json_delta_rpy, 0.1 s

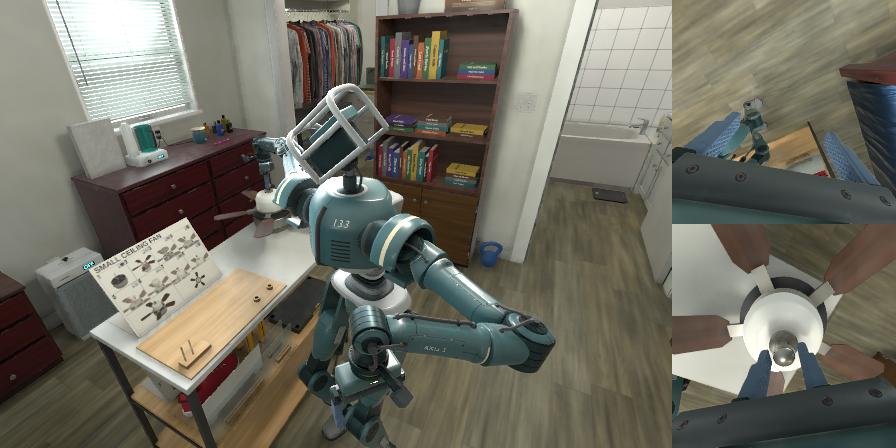R -158 -781 237, -1 0 -100, -55 -84 1, 35. L 349 370 263, 1 0 -100, 93 -36 1, 110. Base. Camera 655 651 906, -57 -66 -49, -74 67 -4

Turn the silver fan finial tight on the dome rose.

{"right": {"position": {"x": -0.3, "y": 0.5, "z": -0.6}, "rotation": {"roll": -0.3, "pitch": 0.0, "yaw": 12.1}}}
